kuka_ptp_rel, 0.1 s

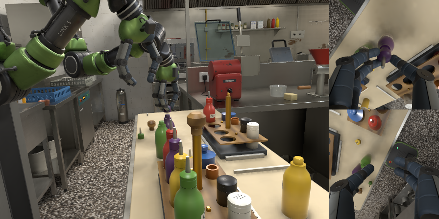R joints 7 -5 140 22 -100 155, 416 -222 1183, 0 0 -100, -88 -47 0, 38, tips 0 -28 145, 12 27 147, -12 26 146. L joints -37 15 93 -34 -97 -113, 501 -30 1063, -6 -5 -100, 78 62 -8, 14, tips 0 18 143, 12 -16 145, -12 -10 146. Torso joints 827. Base. Camera 415 -814 1238, 9 97 -23, 99 -11 -5

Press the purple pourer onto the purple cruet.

L: PTP_REL {A1 -0.09, A2 -0.06, A3 -0.83, A4 0.04, A5 0.68, A6 0.57}
L: GRIP(0.1)
